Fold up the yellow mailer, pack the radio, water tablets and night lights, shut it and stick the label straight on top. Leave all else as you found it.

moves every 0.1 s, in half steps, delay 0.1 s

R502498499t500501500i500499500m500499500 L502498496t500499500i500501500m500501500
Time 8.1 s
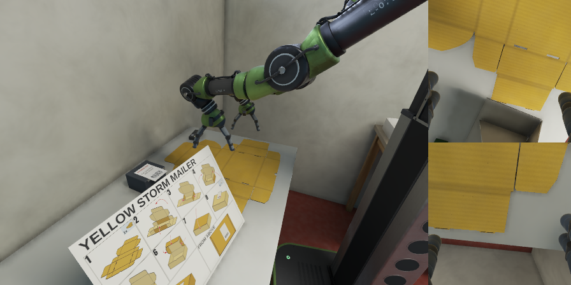C529 R544622514500600500402500522126t500425646i512574647m488574647e591540466 L498600422500600500598500478126t500575645i512426647m488426647e546519374

R487502510506498508500t500509500i500491500m500491500 L489502508506496508500t500491500i500509500m500509500
R466508528514492519500t500512500i500488500m500488500 L466508525514492519500t500488500i500512500m500512500
R461508532517492522500t500511500i500489500m500489500 L468508524518490527500t500489500i500511500m500511500
R471504522t500510499i500490499m500490499 L490502503517492530500t500489500i500511500m500511500
R487500510506496508500t500511500i500489500m500489500 L517496480515494526500t500489500i500511500m500511500
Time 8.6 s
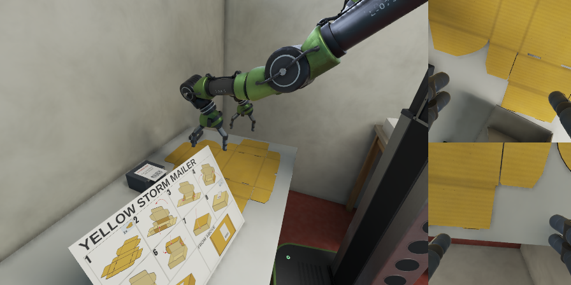C529 R539623519491599506402491518107t500438646i512561647m488561647e591540466 L494601425490599506598510482107t500563646i512439647m488439647e547520374

Rt500511500i500489500m500489500 L539492458516494528500t500489500i500511500m500511500
Rt500512500i500488500m500488500 L557486442516494531500t500489500i500511500m500511500
Rt500511500i500489500m500489500 L572484426516494535500t500489500i500511500m500511500
Rt500511500i500489500m500489500 L584480412512496536500t500489500i500511500m500511500
Rt500505500i500497500m500497500 L592478403508496534500t500497500i500503500m500503500
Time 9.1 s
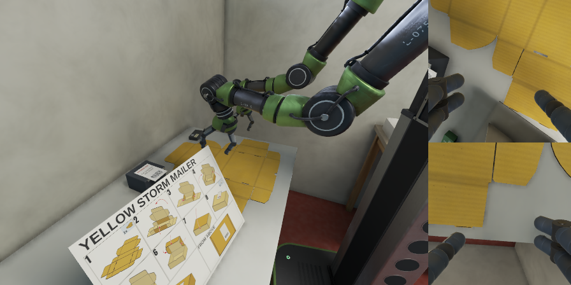C529 R538623519489599507402488517073t500454646i512544647m488544647e591540466 L502599416469594516594533489074t500546646i512455647m488455647e568541358

R500498497t500501500i500499500m500499500 L597478400504498529500i500501500m500501500
Rt500504499i500497499m500497499 L597478400500500527500t500497500i500502500m500502500
Rt500514498i500489499m500489499 L596478398497502522500t500485498i500511499m500511499
Rt500501500i500499500m500499500 L595478396493502520500t500496500i500504500m500504500
Rt500498500i500500501m500500501 L587478392492502519500
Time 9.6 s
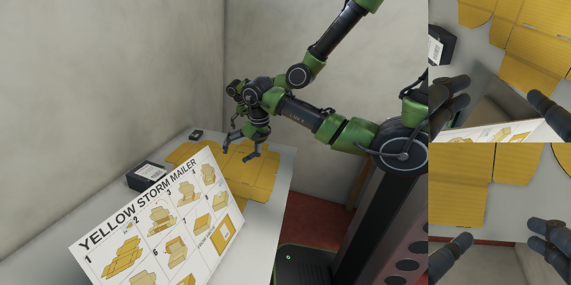C529 R538623519489599507402488517053t500465645i512536646m488536646e591540466 L521595397451586517586551490055t500536645i512463647m488463647e596551336

Rt500495501 L574480385493500520500
Ri500501500m500501500 L550486377497500522500t500502500
L527490370500498527500
L503496365503498530500
L492498376503498528500
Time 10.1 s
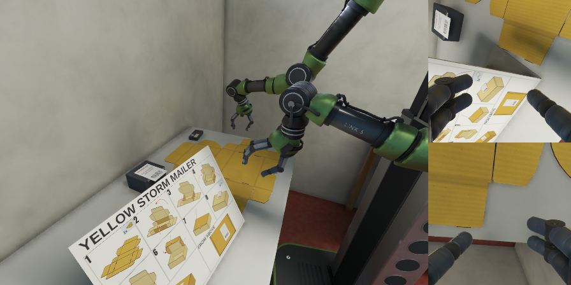C529 R538623519489599507402488517060t500461646i512538647m488538647e591540467 L532592373438577515577563488059t500539646i512462647m488462647e619549317

L492498416501500522500
L496498455
L498500484499500506500
hold
hold
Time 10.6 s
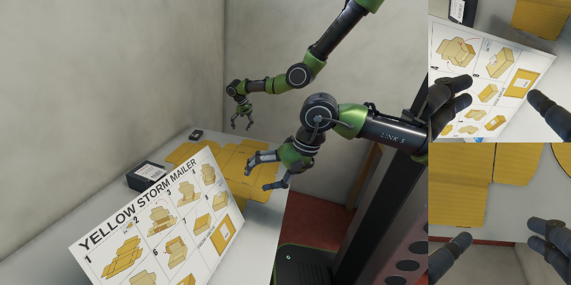C529 R538623519489599507402488517060t500461646i512538647m488538647e591540467 L530591360430570516569571489059t500539646i512462647m488462647e634545314

hold
hold
L503498498
R505496496 L503498498
hold
L503500498
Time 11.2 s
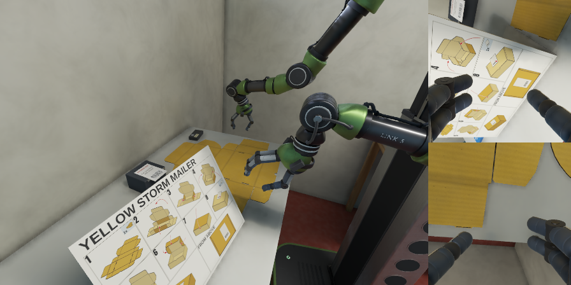C529 R538623519489599507402488517060t500461646i512538647m488538647e591540466 L530591360430570516569572489059t500539646i512462647m488462647e634545314

hold
hold
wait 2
B500499499
B500498498
B499497497
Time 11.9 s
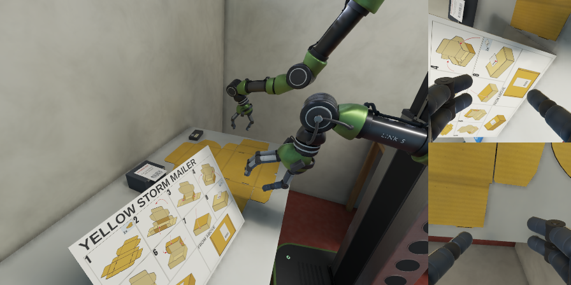C529 R538623519489599507402488517060t500461646i512538647m488538647e591540466 L530592360430570516569571489059t500539646i512462647m488462647e635545314

B499496496
B499495494
B499494493
B499493493
B499492492
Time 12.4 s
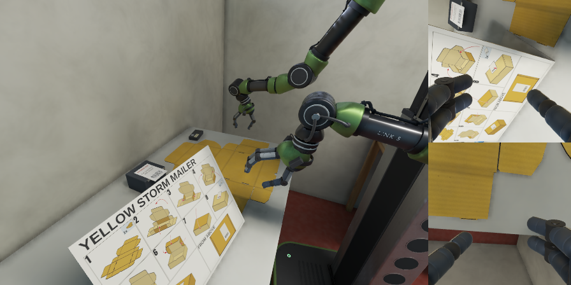C529 R542623523489599508402488519060t500461646i512538647m488538647e594540469 L531592364431570517569571488059t500539646i512462647m488462647e634545317

B499492491
B499491490
B498490489
B498490489
B498490489
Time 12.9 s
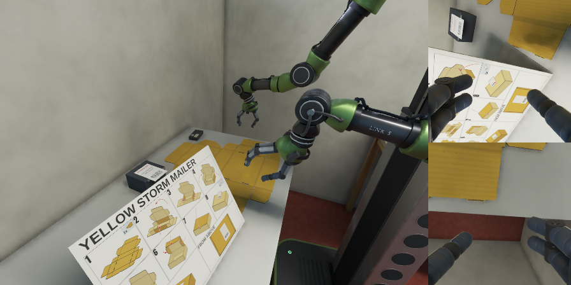C529 R548623531490599508403488522060t500461646i512538647m488538647e599540475 L532592372431570520568571485059t500539646i512462647m488462647e634545321

B499490489
B498490488
B498490488
B498489489
B499490490
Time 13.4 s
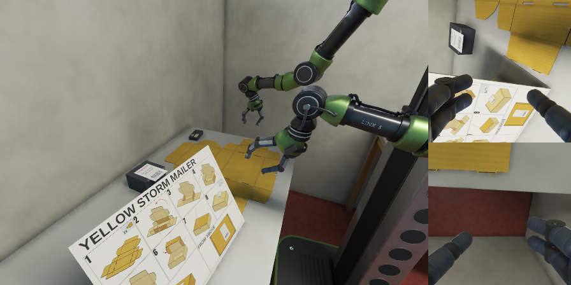C529 R557623539490599508404488526060t500461646i512538647m488538647e605540482 L534592381432570523568571482059t500539646i512462647m488462647e633545326

B499491490
B499491490
B498491491
B498492492
B499494492
